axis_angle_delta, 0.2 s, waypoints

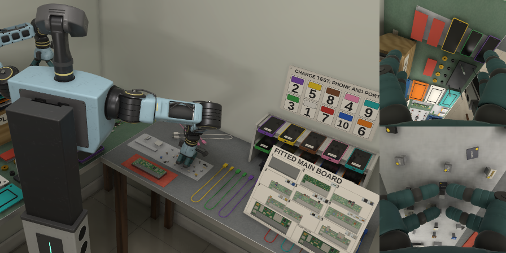R 408 -363 848, 3 14 -99, -98 20 0, 7, tips 19 -12 109, 19 12 109, -19 12 109, -19 -12 109. L 418 319 1177, 0 0 -100, 0 -100 0, 112, tips 19 66 131, 19 -66 131, -19 -66 131, -19 66 131. Base. Camera -1015 -670 1982, 83 18 -53, 25 -96 7

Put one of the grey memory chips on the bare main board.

right position: -0.1 0.0 -0.2; rotation: 0.36 -0.65 -0.67 0.2; gripper: 0.8; thumb: 0.0 -0.1 0.1; index: 0.0 0.0 0.0; middle: 0.0 -0.1 0.0; ring: 0.0 0.0 0.0
left position: 0.0 0.0 0.0
base: 0.0 0.0 0.0
